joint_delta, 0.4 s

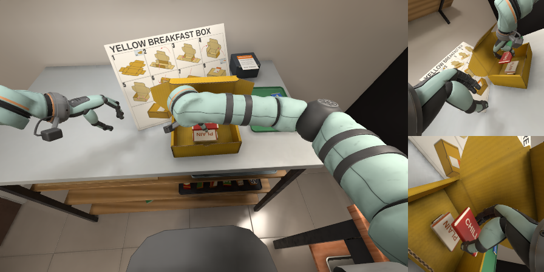R joints 72 25 -68 99 80 -134 119, 490 -35 957, 0 -35 -94, 100 2 -1, 51, tips 13 9 105, 17 72 105, 3 73 105. L joints 129 85 -146 126 36 -1 78, 438 218 1038, 6 -28 -96, -81 55 -22, 28, tips 13 -19 105, 18 -60 105, 3 -60 105. Torso joints 285. Base. Camera 112 -3 1404, 58 -5 -81, -7 -100 1

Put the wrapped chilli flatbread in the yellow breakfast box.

R451481463460383593456485t500514499i500492500m501493499 L500500500500500500500499t500500499i500499500m500500500 B500500500
